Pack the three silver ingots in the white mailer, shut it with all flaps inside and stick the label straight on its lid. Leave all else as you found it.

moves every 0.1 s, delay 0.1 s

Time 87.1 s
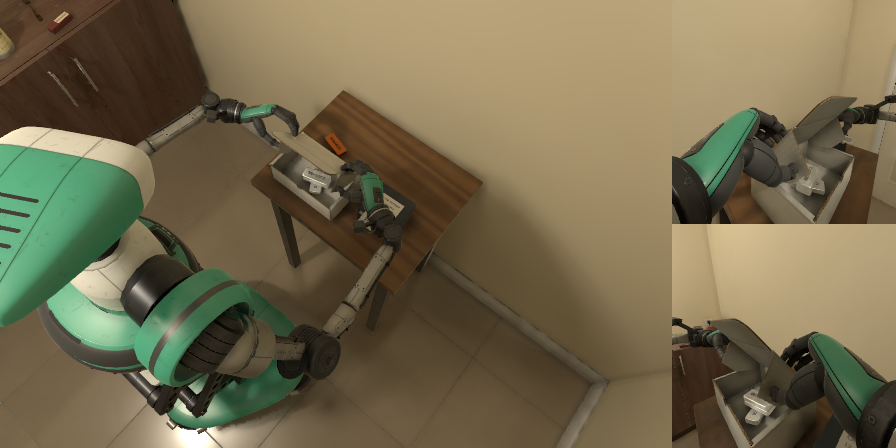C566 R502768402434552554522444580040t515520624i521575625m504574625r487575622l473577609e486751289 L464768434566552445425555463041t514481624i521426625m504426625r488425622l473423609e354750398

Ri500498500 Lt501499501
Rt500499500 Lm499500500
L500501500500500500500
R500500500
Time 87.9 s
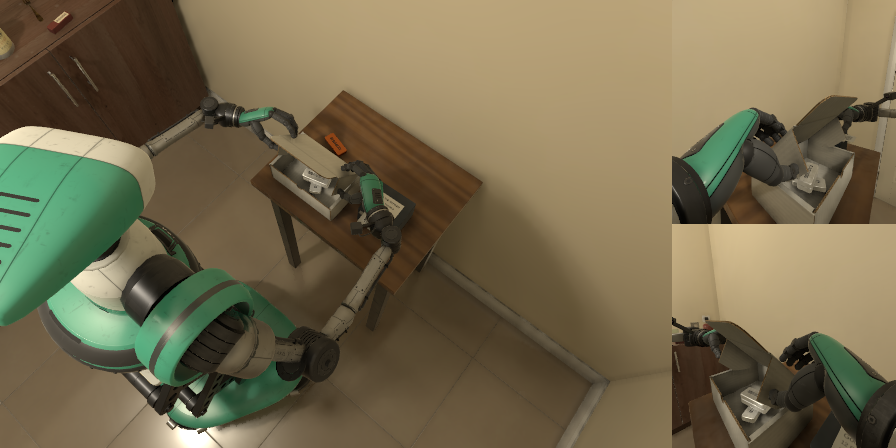C566 R504767403437556555522446581049t515514624i521578625m504578625r487579622l473581609e485751288 L463769434568551447427558463046t515483625i521422625m504422626r487422622l473420609e354751396

R512473508489512493500t500497500i500502500m500503500r500503500l500503500 L493502497499497496500t501505500i500499500m501498500r500498500l500498500
R506472509489512493500t500496500i500505500m500505500r500506500l500506500 L494502497499497496500t501510500i500494500m501494500r500493500l500493500
R500471510489511493500t500499500i500503500r500502500l500503500 L495503497499498497500t500506500i500498500m501497499r500497500l500497500
R496469512489511493500t500497500i500505500m500504500r500504500l500504500 L496504497499498497500t500511499i500493500m500492499r500492500l500494500
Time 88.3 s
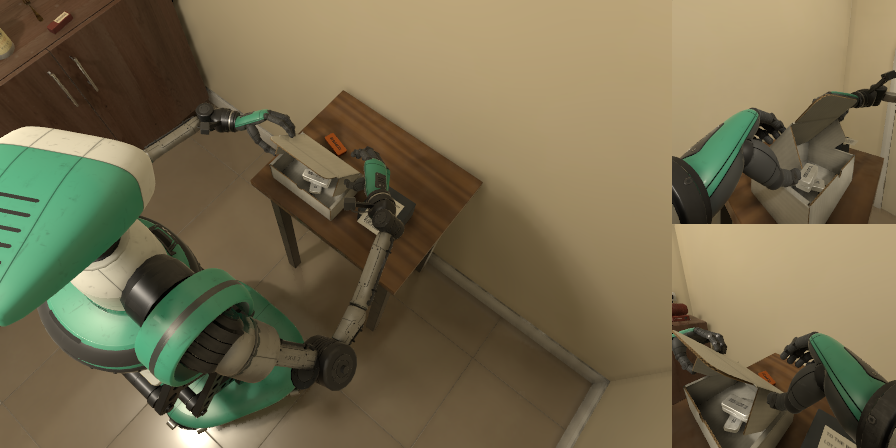C566 R508757406452570553531457585059t515510625i521583625m504583625r488584622l472587610e494744283 L461770433572547449432561460062t516492624i521415625m504415626r487417622l472414609e352753392

R494470512489511493500i500503500 L497504497499498497500t500503500i500496500m500495499r500496500
R485476512488512493500 L498504496499497496500t500504500i500493499m500492499r500493500l501496499
R475482513488512493500 L500503495499496495500i500495500m500495500l500496498
R469484514488512494500 L502504495499494494500t500501500m500499500
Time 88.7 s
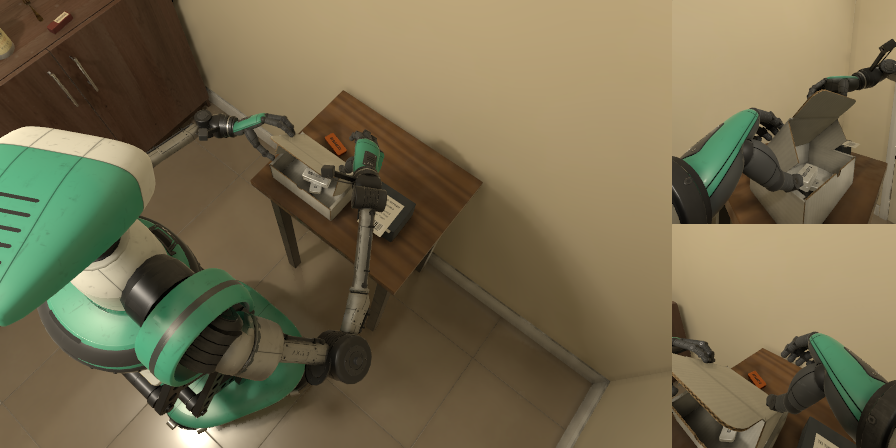C566 R504747411467582547540467586064t515507625i521586625m504586625r488587622l472589609e501737285 L460771432576543451436564456077t515498624i521406625m504406624r487409622l473410609e351755388

R469485514489512493500 L504503494498493493500m500502501
R470490512489512493500 L505503494498493493500i500502500m500503501
R470495509488511493500 L505503494498494493500t500496500i500503500m500501500r500499500l499502500
R471499507488511493500e492497536 L504503495t500493500i500501500l499504500
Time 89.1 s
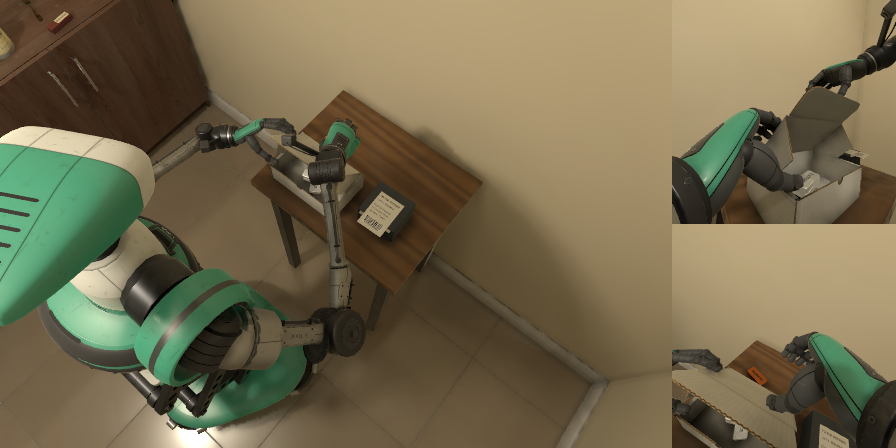C566 R492743416482591537551476582064t515507625i521586625m504586625r488587622l472589609e499739298 L461772430584534458447568449079t515499624i521404625m504405625r487407622l473410609e353758381

R472501506488511493500e491496535 L502502497499499498500l500503500
R475505503490509494500e490498528 Lt500494500l500500499
R479507500493506496500e491500519 Lt500498501i500503501l499494498
R488506498496503498500 Lt500495500i500506501m500503501l499492498
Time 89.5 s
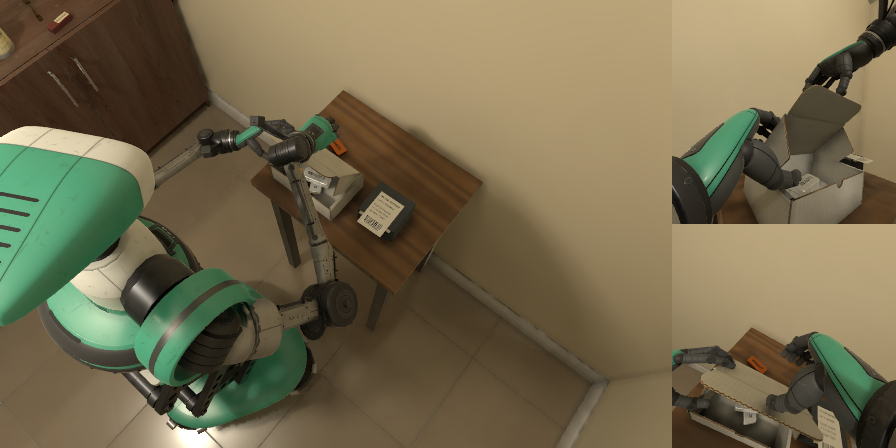C566 R482744417495597525561483578064t515507625i521586625m504586625r488587622l472589609e495738311 L462772429586530459451569447072t516491624i521404625m504404625r487405622l474418611e355759377

Lt500491500i500507501m500504501r500501500
Lt500490499i500507500r500501500
R500500500500500500500 Lt500491499i500508500m500505500r500501500l500499500
Lt500494499i500509500m500506499r500502500l500503500
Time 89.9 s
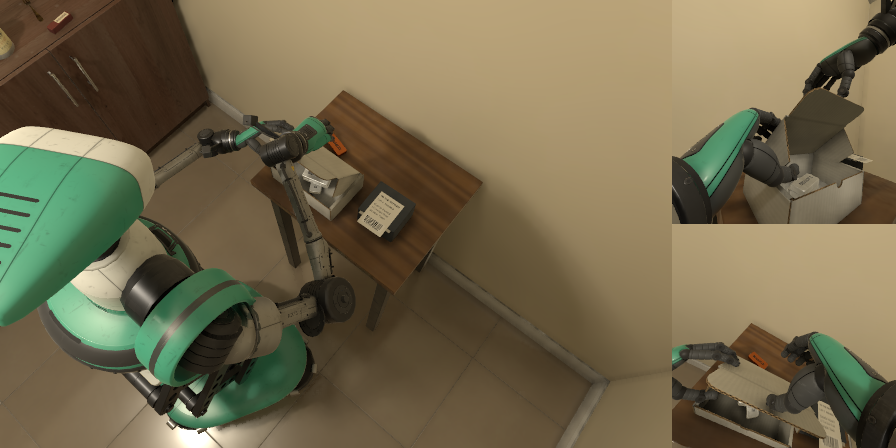C566 R480745416496597523562484577064t515507625i521586625m504586625r488587622l472589609e494738313 L462772429586531459450569447059t516482624i521408625m504407626r487406622l473410609e355759378

Lt500495499i500509500m500506499l500505500
R498504496 Lt500495499i500509500m500506500
R495511491 Lr500502500l500502500
R494517489500501500500 L500500499
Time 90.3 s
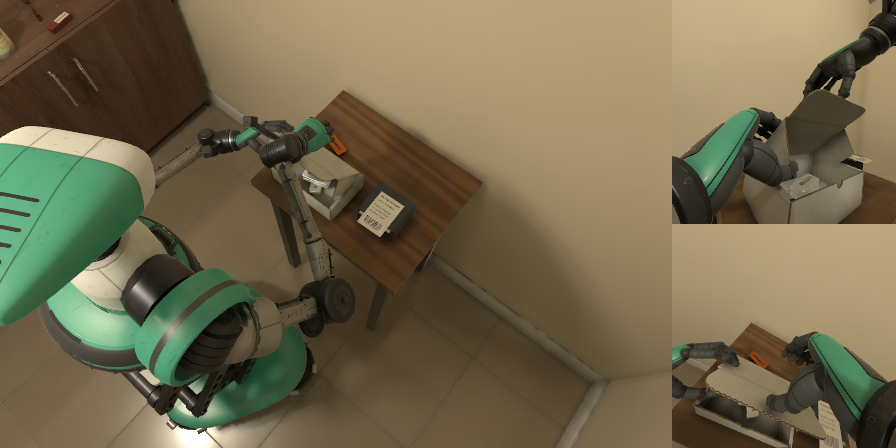C566 R480747416496597523562484577064t515508625i521586625m504586625r488587622l472589609e494738313 L462772429586531459450569447054t516479623i521411625m504410625r487408622l473415609e355759378

R495519491 Lt500494499i500507500m500504500
R496520495 Lt501492499i500505500m500503500r500502500
R499521499t498497500 Lt503492500m500502500
R501521501
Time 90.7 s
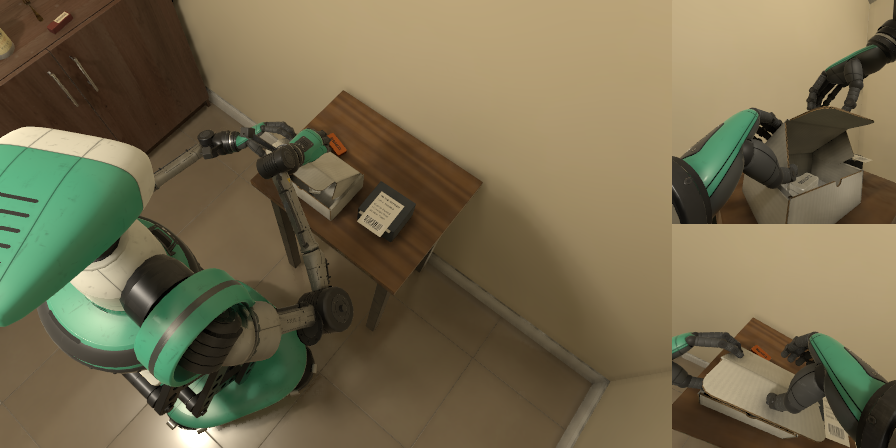C566 R478753413496597523563484576063t516509624i521586625m504586625r488587622l472589609e493741309 L462773429586530459451569447055t514483624i521414625m504412625r487410622l473416609e355760377

R503520503t499498500 Li500503500r500502500
R504519504 Lt503490499
R505518505
R506515506t498502500 Lt502495500i500501500m500501500
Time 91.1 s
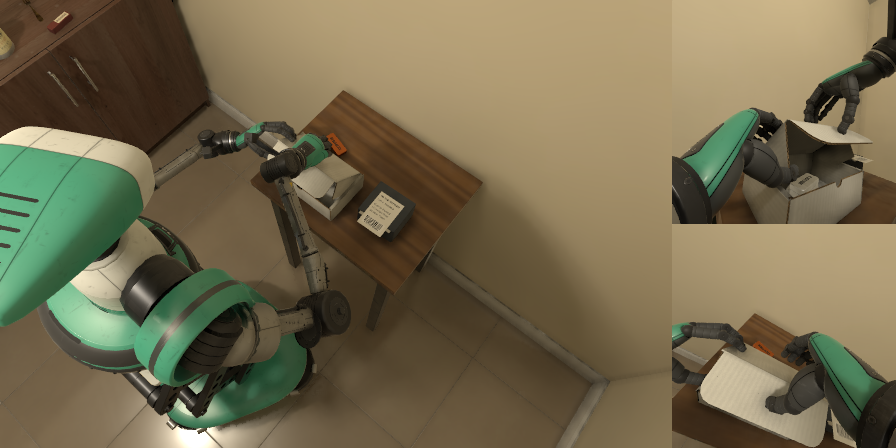C566 R479759414496597523563485576067t515505624i521586625m504586625r488587622l472589609e492743307 L462773429586530459451569447056t514484624i521414625m504412625r487412622l473416609e355760377

R507513507 Lt500501500i501500500m500499500r500499500
R506512507t498503500 L499498502i500499500l500499500
R505511505t498505500 L497498503t500501500i500498500m500498500r500497500l500498500
R503510503 L491497507t501501500i500497500m500497500r500497500
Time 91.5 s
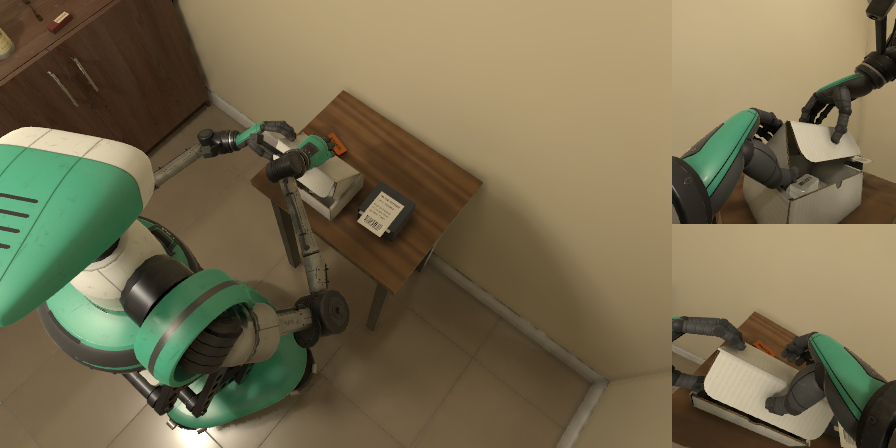C566 R481764416496597523563485576067t515504624i521586625m504586625r488587622l472589609e491743307 L462772429586530459451569448060t513487624i521413625m504412625r487411622l473415609e355759377

R502511501t498505500 L484494513t501501500i500497500m500497500r500496500l501500501
R501512500t498506500 L479491518501500502500t501510500i500493500m500493500r500493500l500495499
R499515498 L478488520502501504500t501510500i500496500m500496500r500496500l500495499e480492515
R498517497t499506501 L480486518503501506500i500499500m500499500r500499500l499494498
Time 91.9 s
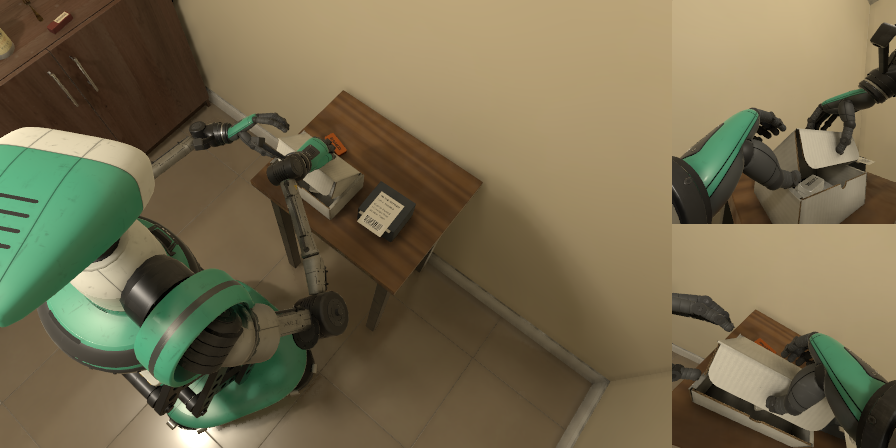C566 R481767416496597523563485576066t515506624i521586625m504586625r488587622l472589609e490744307 L456769435586532460450569448073t514495624i521407625m504406625r487404622l473411609e352759379

R498518496501500499500t499506501 L483485516503501508500t500502500m500503500r500503500
R499517496502500498500e500503490 L491487513504501509500r500503500
R499516496504500496500 L501491509504502510500t500499500
R498513496506500495500t499506500 L508494507505502510500
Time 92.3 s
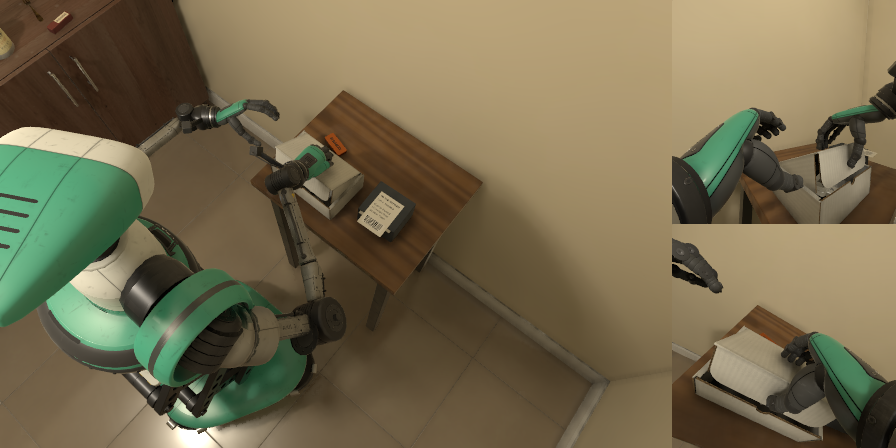C566 R479773415497597524562483576065t515506625i521586625m504586625r488587622l472589609e489746304 L450764440581543460441565452077t515499624i521407625m504408625r487406622l473409608e344754386

R497511495506500495500 L511495506505502510500
R494507491504500496500t499501500i500504500m499504500r500504500l500503499 L511496505505501510500
R488503484500500498500m499503500 L511496505504501510500
R483501480498501498500t499497500i500505500m499503500r500505500l500504498 L510495504504501510500
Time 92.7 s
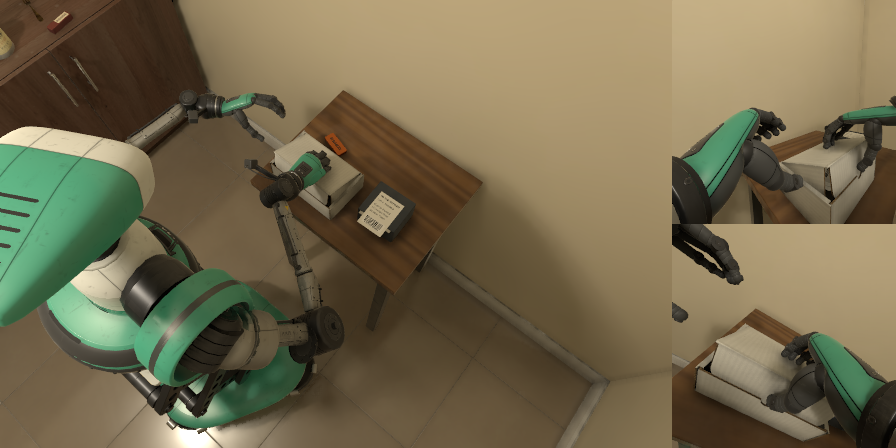C566 R478776412503595531561474575068t514508625i521589625m504592625r488590622l472591609e488748299 L454763443573557461431559458076t515499624i521407625m504408625r487407622l473409608e343750394

R481504479499501498500t500494500i500503500r500503500 L510494504505502510500
R483510481502501496500t501494500m500498500 L510494504505502510500l500497499
R486516483504500495500m500496500 L511495505505501510500
R490518488505500495500m500494500r500499500e496504484 L511495505505501510500
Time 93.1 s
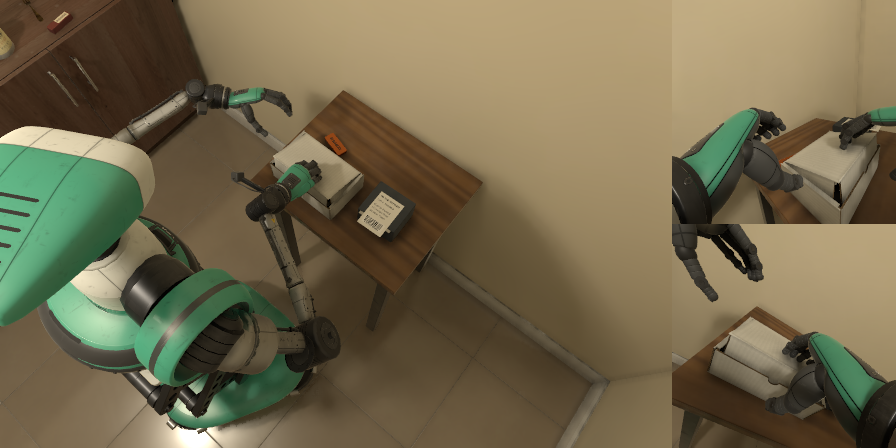C566 R471778405508594532561470573079t515502625i521594625m504598625r487595622l473591609e486750293 L458761445563569463422551463076t515499624i521407625m504408625r487407622l473407608e343745402

R494516493505500496500m500493500 L510495505505501510500
R497514496504500497500i500499500r500499500 L510495505505501511500
R497514496503500498500m501493500r500499500 L511495505505501511500
R498512497502500498500 L508496504504501508500
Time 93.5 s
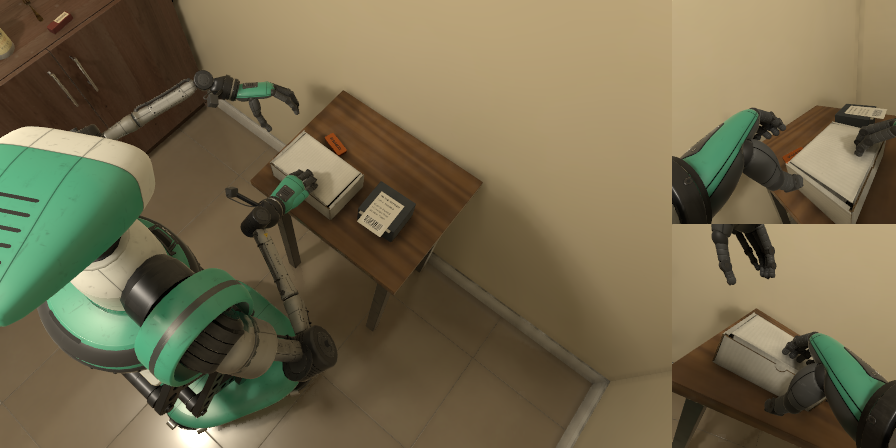C566 R469784402514591538559461571078t515501625i521593625m504595625r488594622l473591609e484752288 L461760447551580468415542468076t515499624i521407625m504408625r487407622l473406607e346739408

R498507498m500494501 L504498502
hold
hold
hold
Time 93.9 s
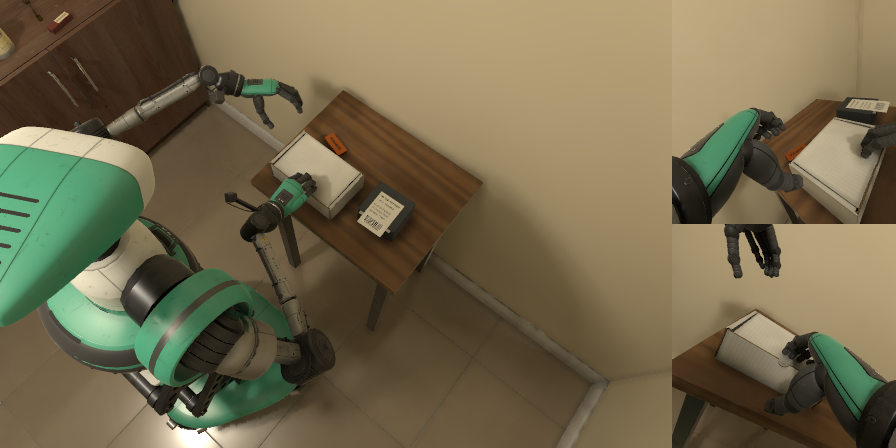C566 R469786402515590540558459570077t515501625i521593625m504593626r488594622l473591609e483752287 L463760448547583469413538469076t515499624i521407625m504408625r487407622l473406607e349737411

R499490494500500500500t500501500i500496500m500495500r500497500l500497501
R500480487501500499500t500507500i500490501m500491500r500492500l500492501
R513482478506501494500t500510500i500487501m500489500r500488500l499489500
R528493471511502488500t500510500i500488500m500488500r500488500l499494499e514486464
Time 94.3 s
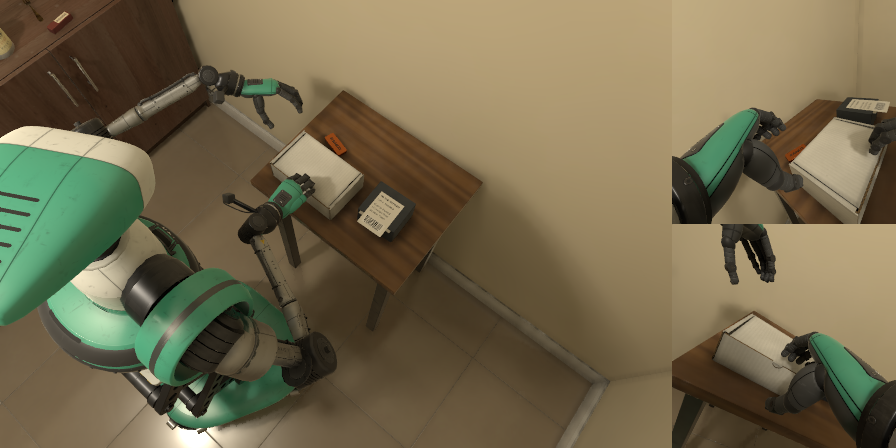C566 R469781398517590541557457570066t515505625i521585626m504586626r488588622l473583611e484752285 L463760448547583469413538469076t515499624i521407625m504408625r487407622l473406607e349737411

R539501466513502485500t500510500i500490500m500488500r500488500l499497498e516481457 L500499499
R543503466514502485500t500510500m500494500r500495500e515479459
R544505466514502486500t500505500i500498500r500495500l500496500e512479463
R544505466514501485500t500503499i500495499m500497499r500496500l500496500e511478468
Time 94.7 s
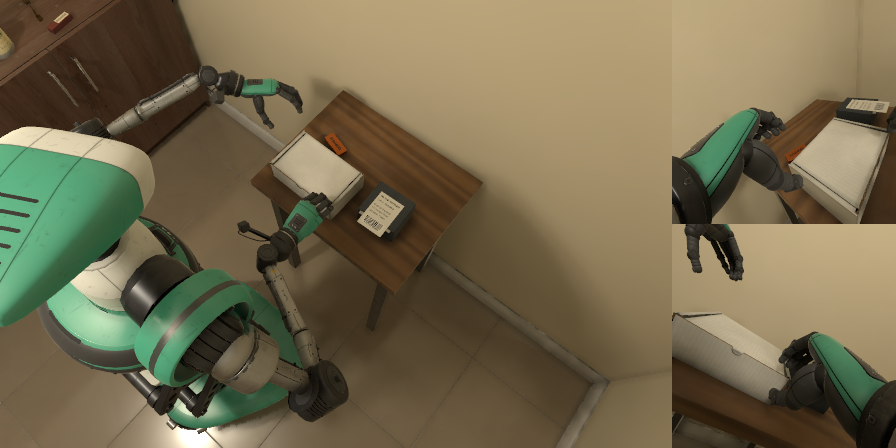C566 R485780386534576556549435558041t515518625i521574626m504574626r488576622l472578609e490745269 L463759447547583469413538469076t515499624i521407625m504408625r487407622l473406607e349737411

R544505466514501485500t500501500i500498500m500498500r500498500l500499500e509480474
R544505466514502485500t500501500i500498500m500499500r500499500l500499500e507482481
R544505466514502485500t500506499i500497499m500499499e506486487
R541504469513501486500t500501500i500500499m500499500
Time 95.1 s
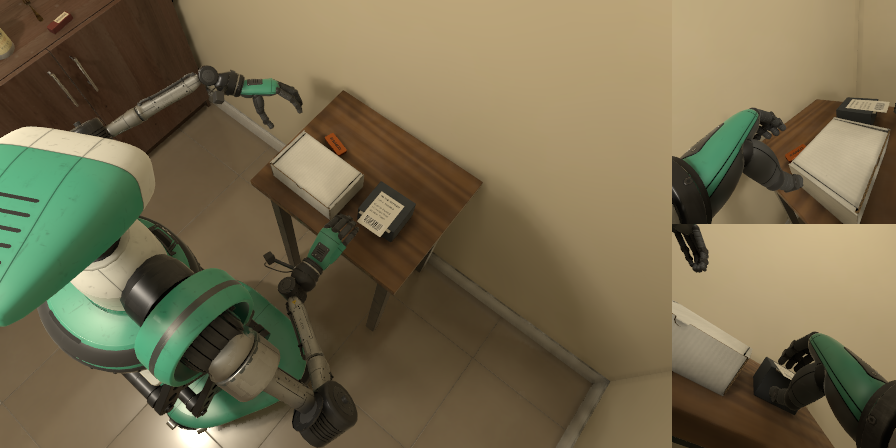C566 R503781373549555567535417543037t515520625i521571626m504572625r488572622l472575609e494737258 L463759448547583469413538469076t515499624i521407625m504408625r487407622l473406607e349737411

R526504480509501491500t500501500i500501500
R511501492
Rt500501500
hold
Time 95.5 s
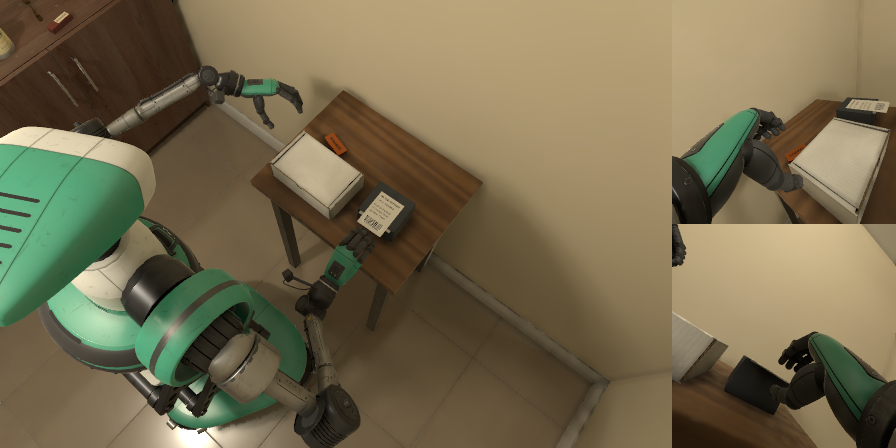C566 R513782366555542572526409533034t515522624i521571625m504571625r488572622l472574609e495734256 L463759448547583469413538469076t515499624i521407625m504408625r487407622l473406607e349737411

Rm500501500
R504500505t500504500i500496500m500497500r500496500l500496500
R510500512i500498500m500498500
R514500517499500500500t500501500m500498500r500498500l500499500
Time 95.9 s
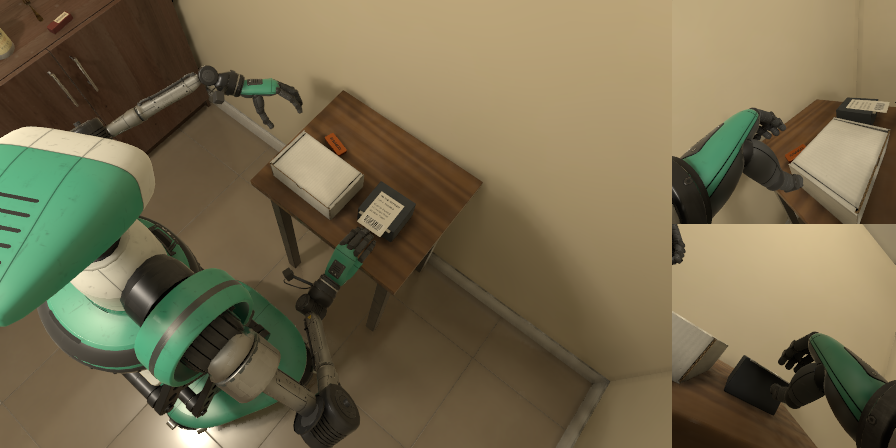C566 R514782367555542572526409533030t515524624i521569625m504570625r488570622l472572609e495735257 L463759448547583469413538469076t515499624i521407625m504408625r487407622l473406607e349737411

R513501517t500504500i500496500m500495500r500496500l500496500
R511501515t500502500i500499500m500499500
R509502513t500507498i500496499m500498499
R507501509t500499500i501500500m500499500
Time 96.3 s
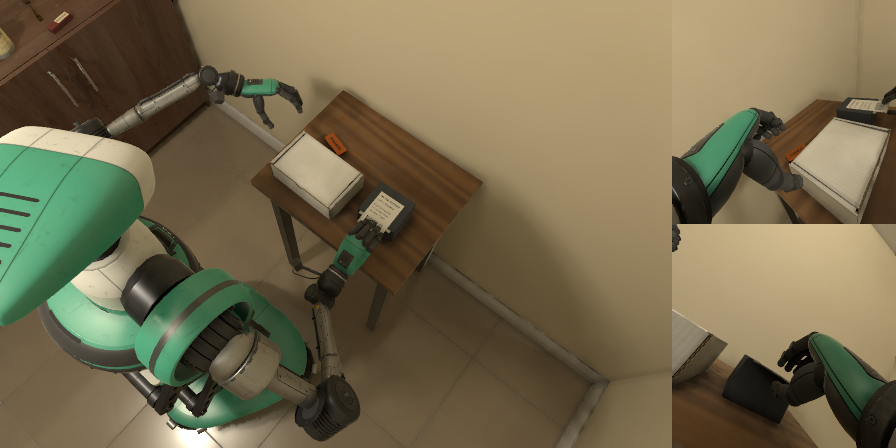C566 R519782374555543572526410534024t515528624i521567625m504567625r488566622l472568609e495737261 L463760448547583469413538469076t515499624i521407625m504408625r487407622l473406607e349737411

Rt500503500i500498500m500498500
Rt500506499i500497499m500497499
Rt500500501i500499500m500499500
Rt500502501i500497501m500496501r500495500l500494500
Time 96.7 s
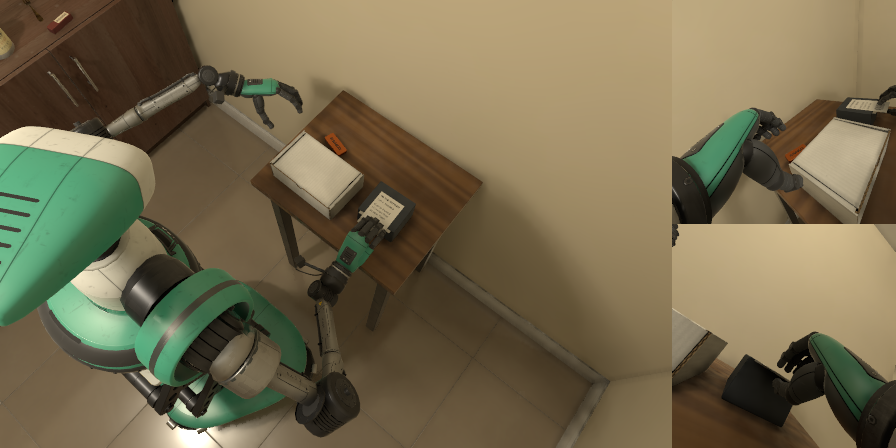C566 R520783375555543572526410534016t515533623i521563624m504564625r488565622l472567609e495738263 L463759448547583469413538469076t515499624i521407625m504408625r487407622l473406607e349737411

Ri500498501m500496501
Rt500505500i500495500m500495500r500495500l501494500
Rt500505500i500494500m500494500r500495500l501494500
Rt500505500i500495500m500494500r500495500l500494500
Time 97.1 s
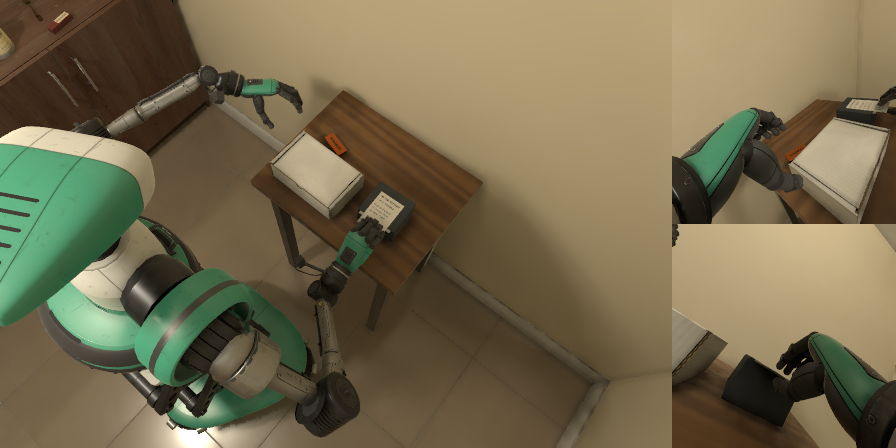C566 R520783375555543572526410534010t515535625i521560625m504559626r488560622l472560609e495738262 L463759448547583469413538469076t515499624i521407625m504408625r487407622l473406607e349737411

Rt500505500i500494500m500494500r500495500l500494500
Rt500505500i500494500m500495500r500495500l500496500
R500500501m500498499r500495500l500497500
Rt500505498i499498498m500498498r500495500l500497500
